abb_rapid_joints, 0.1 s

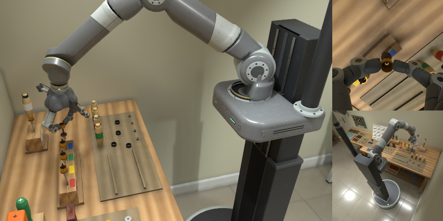R joints 21 49 5 81 -26 48 115, 704 -235 1025, 11 -14 -98, -72 -69 1, 17, tips 0 -22 158, 30 105 171, 0 18 160, -30 110 169. Torso joints 916. Base. Camera 631 819 1721, -26 -80 -54, -95 31 1
MoveAbsJ [20.8,49.5,4.5,81.2,-26.2,48.4,115.0], vmax, fine, tool0;
g_MoveTo 17.0;
Set_thumb [0.0,-22.4,157.8];
Set_index [30.3,105.0,170.5];
Set_middle [0.0,17.9,160.2];
Set_ring [-30.3,109.9,169.0];
Set_torso [916.0];
Set_base [0.0,0.0,0.0];

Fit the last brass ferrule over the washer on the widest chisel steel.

MoveAbsJ [20.6,50.2,4.4,81.2,-26.0,47.4,115.5], vmax, fine, tool0;
g_MoveTo 2.2;
Set_thumb [0.0,-20.2,156.9];
Set_index [30.3,105.9,170.3];
Set_middle [0.0,14.1,158.9];
Set_ring [-30.3,114.6,165.1];
